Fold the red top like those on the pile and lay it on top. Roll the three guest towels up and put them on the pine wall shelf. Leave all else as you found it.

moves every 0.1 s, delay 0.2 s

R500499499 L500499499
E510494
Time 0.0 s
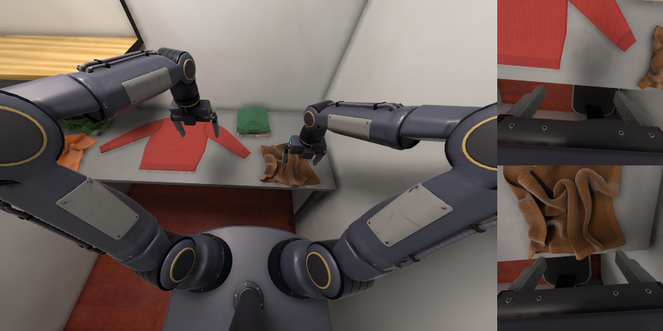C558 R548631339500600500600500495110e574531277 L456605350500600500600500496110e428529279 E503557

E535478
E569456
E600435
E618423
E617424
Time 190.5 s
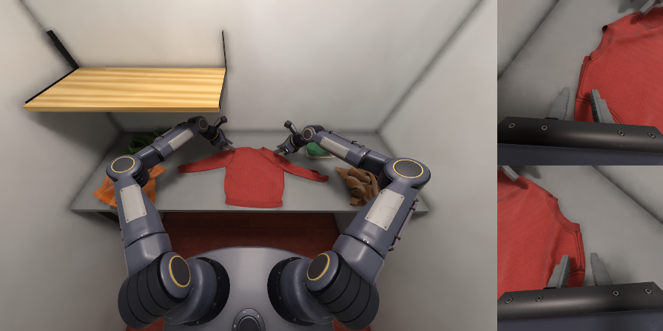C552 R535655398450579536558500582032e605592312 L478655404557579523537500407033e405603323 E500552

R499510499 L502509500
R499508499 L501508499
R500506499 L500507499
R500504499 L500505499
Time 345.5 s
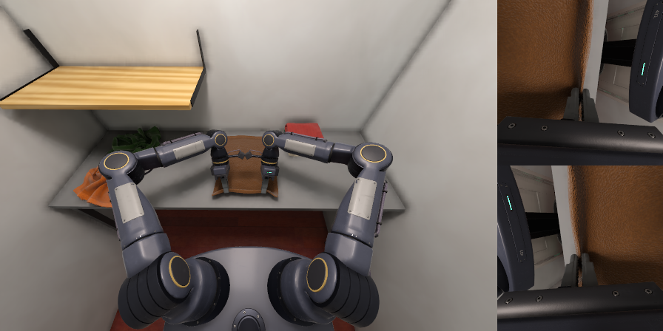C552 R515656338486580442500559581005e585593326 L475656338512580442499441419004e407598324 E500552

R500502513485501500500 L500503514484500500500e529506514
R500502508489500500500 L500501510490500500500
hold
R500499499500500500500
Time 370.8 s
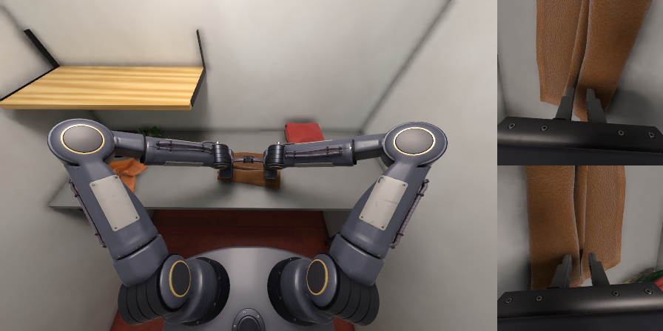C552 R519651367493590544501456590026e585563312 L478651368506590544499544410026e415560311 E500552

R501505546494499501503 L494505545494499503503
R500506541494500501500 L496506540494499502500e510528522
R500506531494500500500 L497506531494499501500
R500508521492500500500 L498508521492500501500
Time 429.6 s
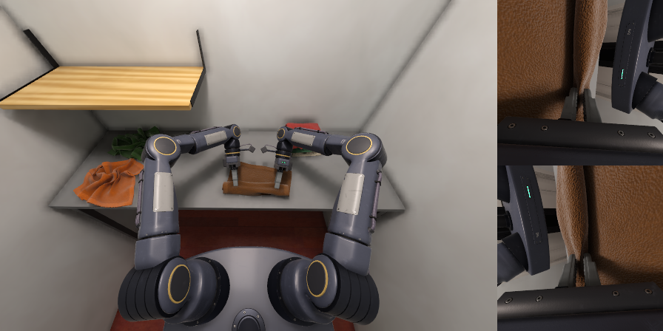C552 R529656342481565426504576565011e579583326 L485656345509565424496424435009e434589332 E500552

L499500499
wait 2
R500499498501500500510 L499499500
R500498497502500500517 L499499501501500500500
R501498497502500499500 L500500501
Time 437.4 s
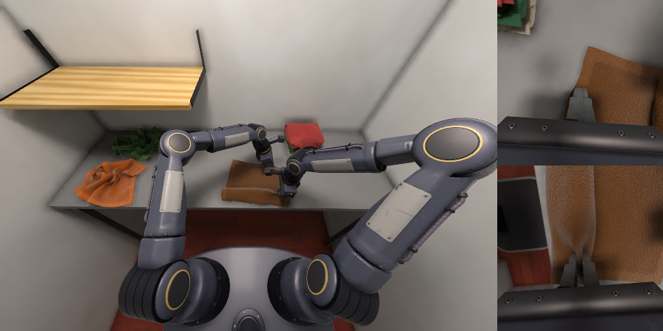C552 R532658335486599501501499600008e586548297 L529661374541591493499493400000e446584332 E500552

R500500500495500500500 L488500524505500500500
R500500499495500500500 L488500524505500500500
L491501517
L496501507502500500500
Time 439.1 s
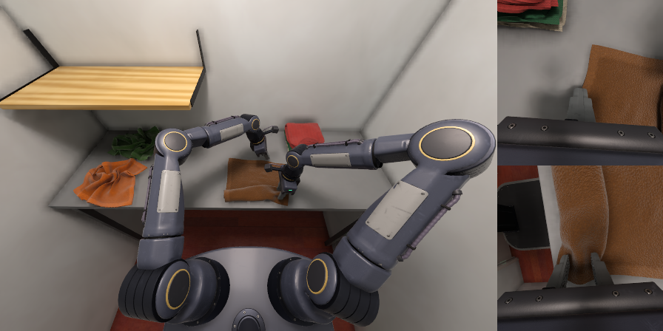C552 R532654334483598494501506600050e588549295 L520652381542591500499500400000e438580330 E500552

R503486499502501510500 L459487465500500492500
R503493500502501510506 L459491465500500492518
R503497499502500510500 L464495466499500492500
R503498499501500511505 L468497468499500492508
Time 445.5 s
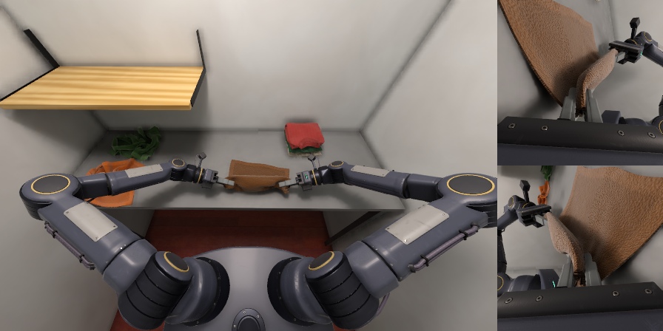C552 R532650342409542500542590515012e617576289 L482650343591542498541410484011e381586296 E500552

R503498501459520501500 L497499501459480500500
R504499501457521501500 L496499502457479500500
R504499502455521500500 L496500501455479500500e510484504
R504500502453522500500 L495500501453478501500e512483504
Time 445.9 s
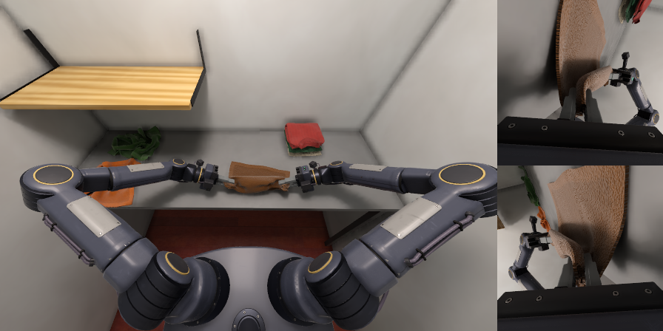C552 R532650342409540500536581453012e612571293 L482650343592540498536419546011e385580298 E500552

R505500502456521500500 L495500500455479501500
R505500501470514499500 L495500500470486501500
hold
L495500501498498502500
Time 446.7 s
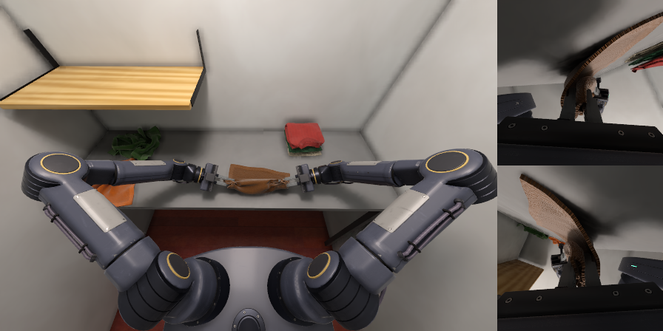C552 R532650343408539500519545413011e607567296 L482650344592540498521455587011e390574301 E500552

R500499500471513498500 L500499501472487502500
R500499500468515499500 L500499501468485501500
R500499501466516500500 L500499501466484501500
R500499501464516500500 L499499501464483501500
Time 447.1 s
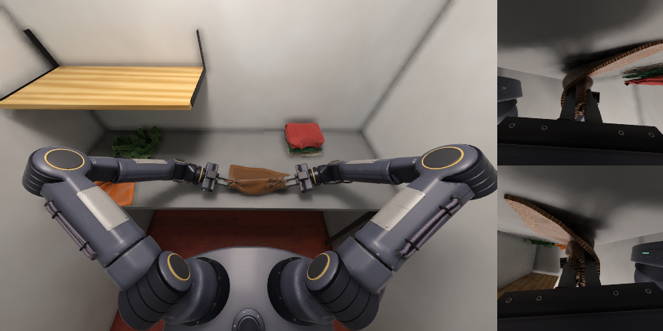C552 R531649343408540500505513401011e603564298 L483649344592540499507487599011e394570303 E500552

R501499501462517499500 L498498501462483501500
R502499501460518499500 L498499501460482501500
R502499501458519499500e490494505 L498499502458482501500
R502499501458519500500 L498499502458481501500
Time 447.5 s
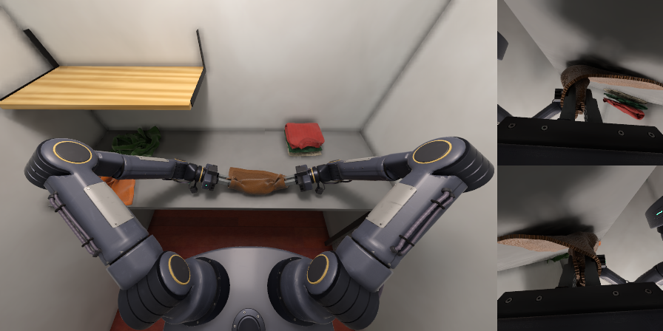C552 R531649344408540501479455413011e598561301 L484649345592540499481545587011e399566305 E500552

R501499501457519500500 L499499502457481502500
R501499502458518500500 L499499501458482501500e513493504
R500499502457518500500 L499499501457481501500
R500499502458518500500 L499500501458481501500
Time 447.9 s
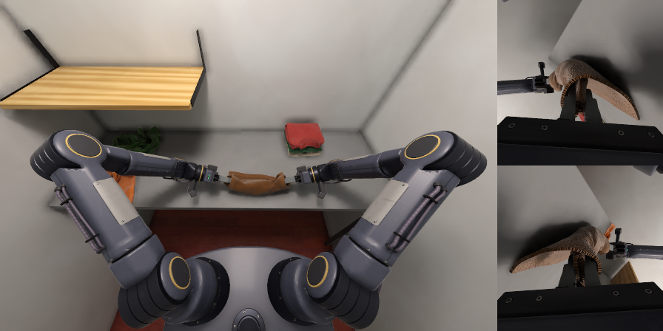C552 R531649345408540501464419453010e594560303 L483649346591540499465581548011e405562307 E500552

R500500501460518499500 L500500502460482502500
R501502502462518498500 L499501503462483502500
R501503502464517496500 L499503503463483504500
R501505503465517495500 L499505503465483506500
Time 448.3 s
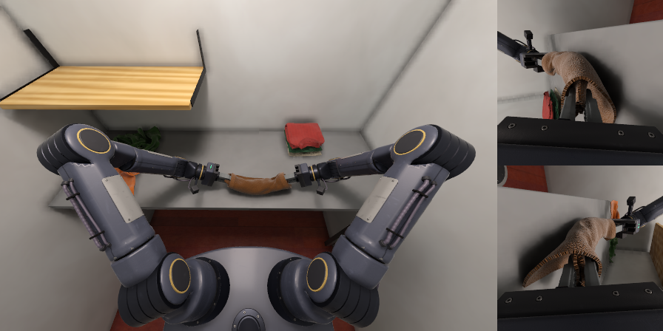C552 R532650347409542501459411521010e589558305 L483650347591542499458589480011e411559308 E500552

R501504502475513495500 L499504501475488505500
R501502500487506497500 L499501500488494503500
hold
R500499499
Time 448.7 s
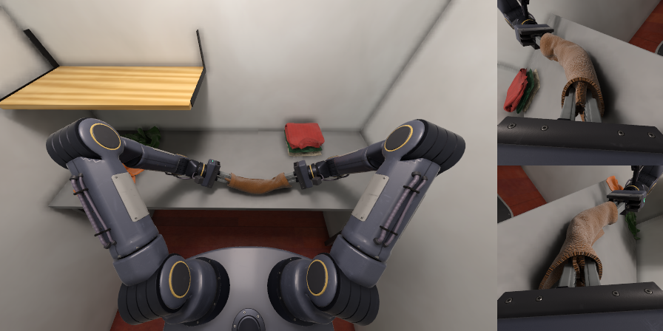C552 R532651347412547500459424551010e585556307 L483651348588547499459577451011e416557309 E500552

hold
L500500499
hold
L500501499
L500500499499499500500
L500500499
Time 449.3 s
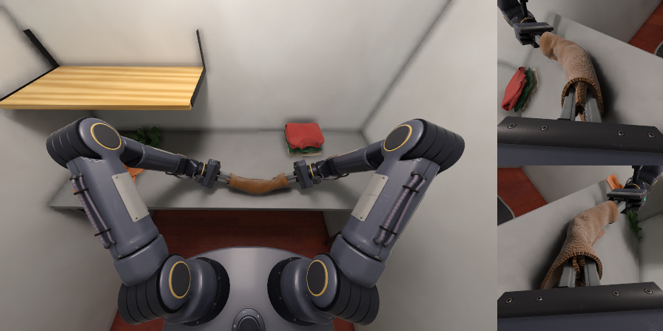C552 R532651348412547500459424550010e585556307 L483651348588547499458577451011e416557309 E500552

hold
hold
R500502498497507499500 L500502498497494501500
R500505496494513497500 L500505496494488503500
R501506495493517496500 L499506495493484505500
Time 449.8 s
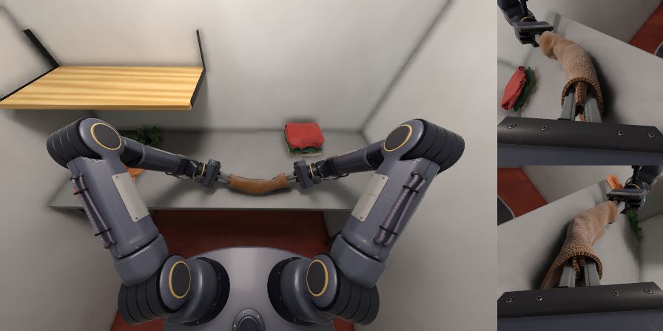C552 R532651347412548502460425552010e585556306 L483652348588548501460576448011e416557309 E500552

R501506496493516495500 L499505496493483505500
R501506496493516496500 L499506496493483504500
R500506496493516496500 L499506496493483504500
R500506496493517497500 L499506496492483503500
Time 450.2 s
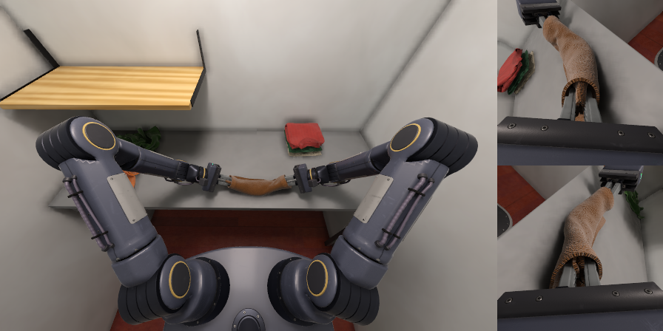C552 R532654346417553515468432566010e584552303 L483654347584553514467569435011e415554305 E500552

R500505496493516497500 L500506496493485503500
R500503497495510498500 L499504497495490502500e495500497
R500501498 Le496501498
hold
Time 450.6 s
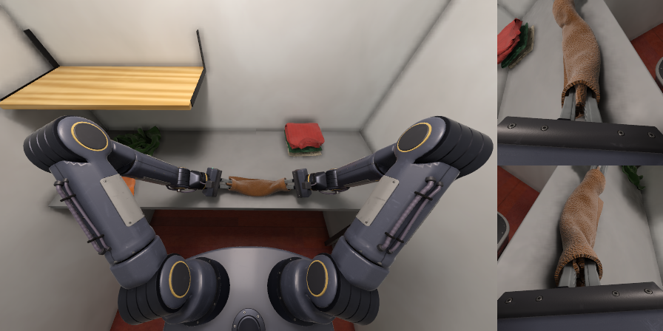C552 R532656345424559528482440578010e584549300 L482657346576559527481560423011e414552303 E500552

hold
hold
hold
hold
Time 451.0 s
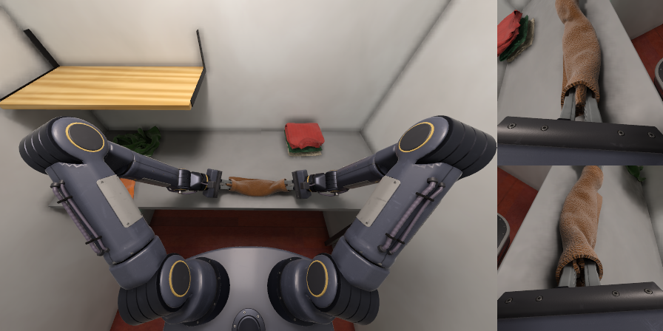C552 R532656345424559528482440578010e584549300 L482657346576559527481560422011e414552303 E500552

R500499499500500500512 L500499499500500500511
hold
hold
hold
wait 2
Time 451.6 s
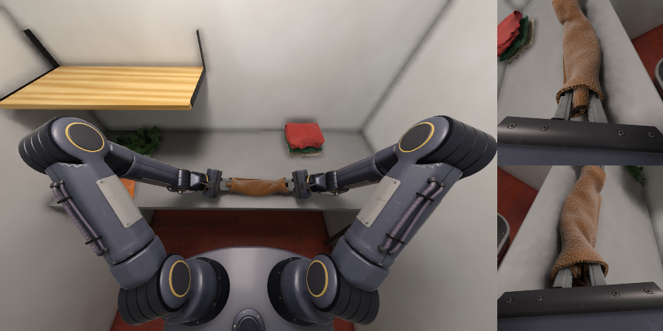C552 R532656345424559528482440578022e584549300 L482657345576559527481560422022e414552303 E500552

L500500499
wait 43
L500499499
R501498499 L499498498
R504496498 L496496497
R508494496 L492494496
R511491495 L489491496
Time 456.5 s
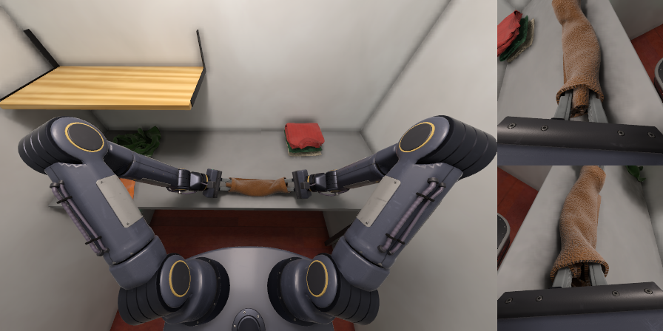C552 R533656345424559528482440578022e584549299 L482656345576559527481560422022e414552302 E500552

R514488494 L486488494
R517486493 L482486493
R519484491 L480484492
R520484491 L480484492
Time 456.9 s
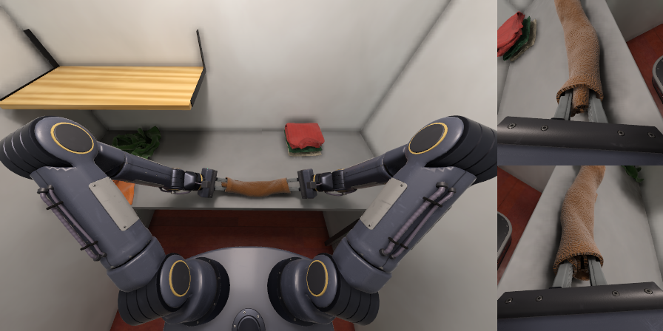C552 R539652343424559528482440578022e585545294 L476652343576559527481560422022e413547296 E500552

R514489494 L487489494
hold
hold
hold
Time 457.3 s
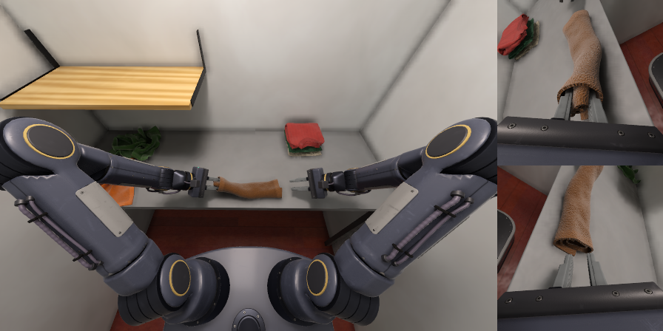C552 R544647341424559528482440578022e585543289 L471648341576559527481560422022e413544291 E500552

hold
L499499499
R499498499506496499500
R499495500519484495500
R499493500530473491504
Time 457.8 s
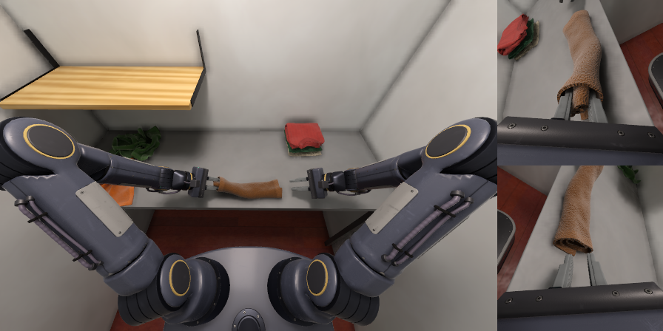C552 R544647340424559528480438576022e585543289 L470648341576559527481560422022e413544291 E500552

R499492501536468490500
R498493500537468490506
R498493500538468490500
R498494500538469491506
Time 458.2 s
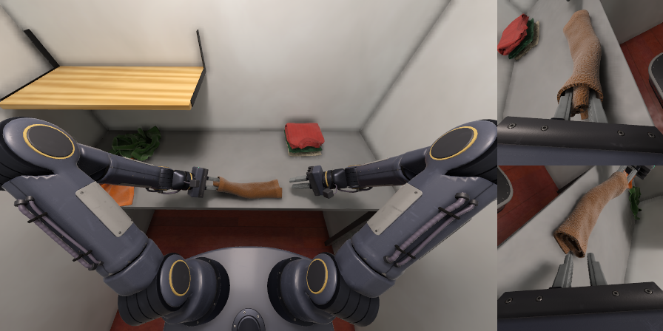C552 R543644341421557522446418518028e587543288 L470648341576559527481560422022e413544291 E500552

R498495500539469491500
R497496499539469491504
R497496499540468491500
R498497499541468492503e510505498
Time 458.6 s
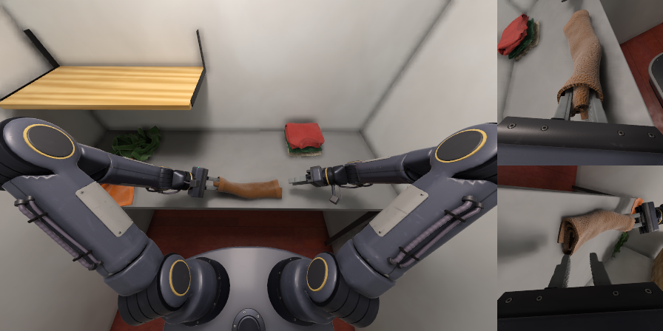C552 R542642341419556518444435450034e589544287 L470648341576559527481560422022e413544291 E500552

R498498499542467492500
R498498499543467492504
R497497499543467492500
R497497499544466493504
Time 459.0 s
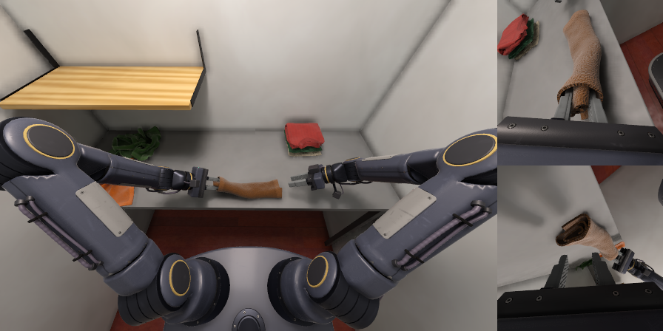C552 R542642341419556514469478407041e593546286 L470648341576559527481560422022e413544291 E500552

R497498498544465493500
R497498498543466493504
R497498499543467494500
R497498499543466495503
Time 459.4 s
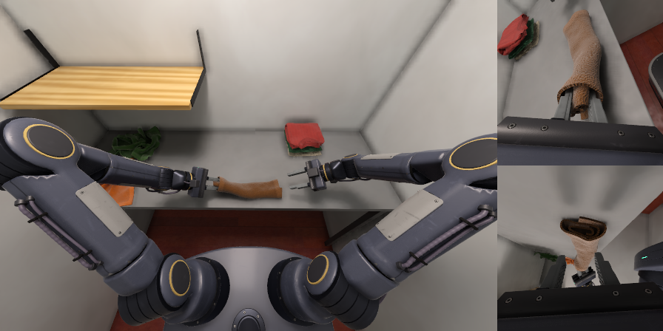C552 R541641341419558509517539409049e595547285 L470648341576559527481560422022e413544291 E500552

R497499499542467495500
R496499499541468495504
R495499498539469495500
R495498498538469495504
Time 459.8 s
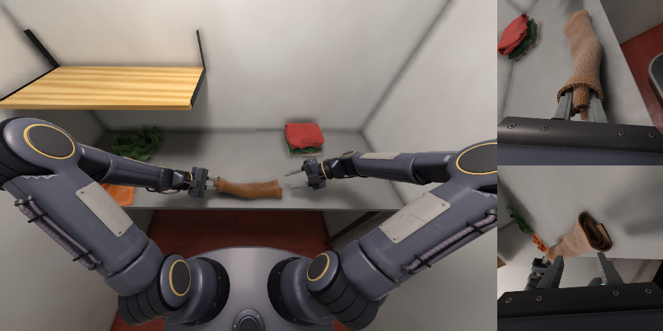C552 R539641341420559506555578471056e599549285 L470648341576559527481560422022e413544291 E500552

R495499499536470496500e510507498
R494499499535471495507
R491500499535471492500
R487500499535470488507
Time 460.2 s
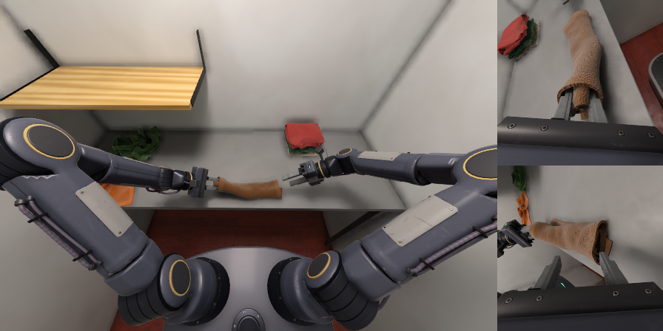C552 R537641341422563503559572536067e602552284 L470648341576559527481560422022e413544291 E500552

R482501499535468483500
R480502499534467479507
R477502499532466475500
R477503500528468473508
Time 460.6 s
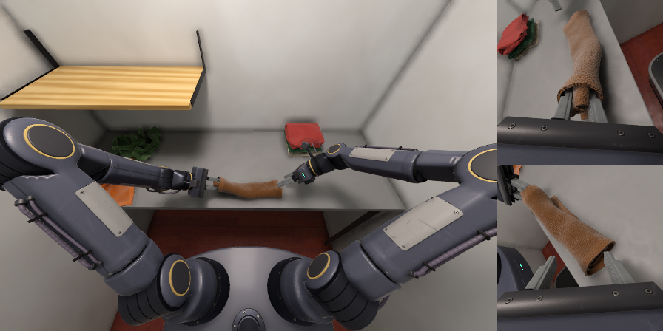C552 R530642341438579505543528586081e597548284 L470648341576559527481560422022e413544291 E500552

R477503500523471473500
R480504499516476475507
R483505499511483479500
R487508500506490484500
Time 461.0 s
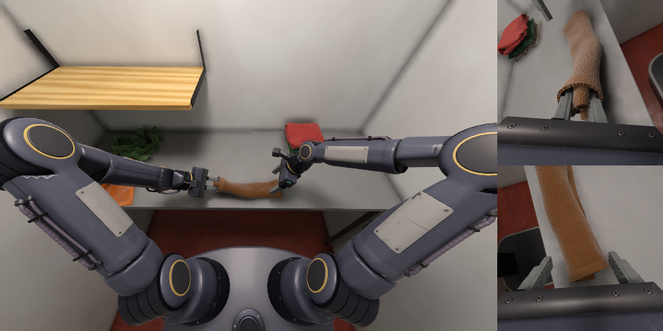C552 R522643341464593511512493599096e583541287 L470648341576559527481560422022e413544291 E500552

R491514500503496489500
R493520500501499492500
R495527500500501494500
R495529501500501495500
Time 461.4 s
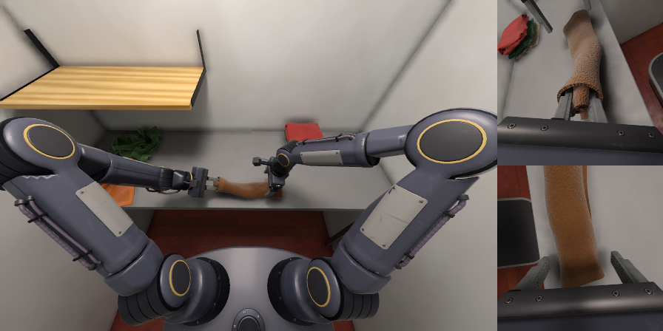C552 R517649341480597514501486599096e573540293 L470648341576559527481560422022e413544291 E500552

R497524500500501496500
R499517500500501497485
R500509499
R500504499500500500470
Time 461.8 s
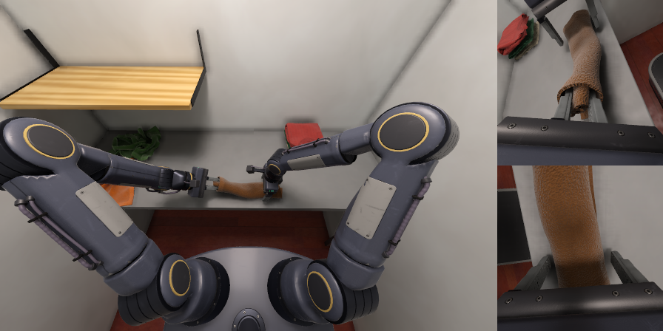C552 R516659341486598514501486599096e565543301 L470648341576559527481560422022e413544291 E500552

hold
R501501499500500500490
R500501500500500500490
R500501500500500500490
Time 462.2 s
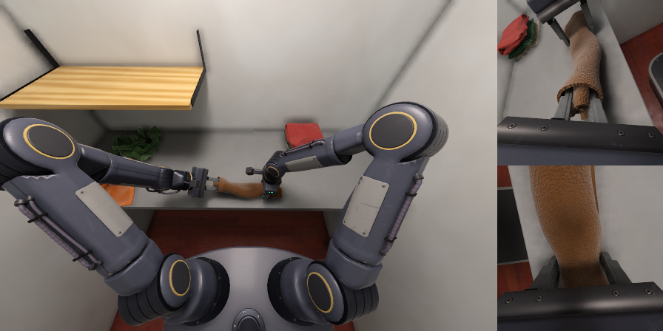C552 R516660341486598514501486599066e564543302 L470648341576559527481560422022e413544291 E500552

R500500499500500500490
R501500499500500500490
R501500499500500500490
R500500499501500500490
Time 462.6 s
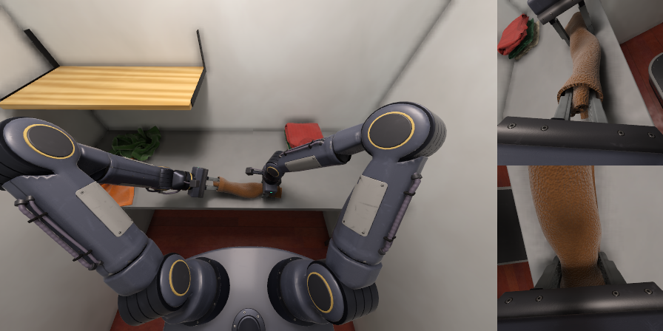C552 R516661342486598514501486599056e564543302 L470648341576559527481560422022e413544291 E500552

R500499499501500500490
R500499499500500500490
hold
hold
